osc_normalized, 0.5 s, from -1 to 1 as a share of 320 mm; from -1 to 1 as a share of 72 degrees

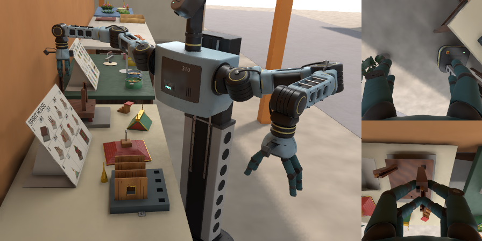R 148 -759 974, 1 3 -100, -61 -79 -2, 12, tips 19 -13 129, 19 15 130, -19 5 127, -19 -5 126. L 303 504 1008, 0 0 -100, 0 -100 0, 112, tips 19 66 131, 19 -66 131, -19 -66 131, -19 66 131. Base. Camera 1068 800 1500, -71 -58 -40, -65 75 6

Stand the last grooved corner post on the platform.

[0.000, -0.001, -0.027, -0.004, -0.002, -0.002, 1.00, 0.000, 0.000, 0.000, 0.000, 0.000, 0.000, 0.000, 0.000, 0.000, 0.000, 0.000, 0.000, 0.000, 0.000, 0.000, 0.000, 0.000, 0.000, -1.00, 0.000, 0.000, 0.000, 0.000, 0.000, 0.000, 0.000, 0.000, 0.000, 0.000, 0.000, 0.000, 0.000, 0.000, 0.000]
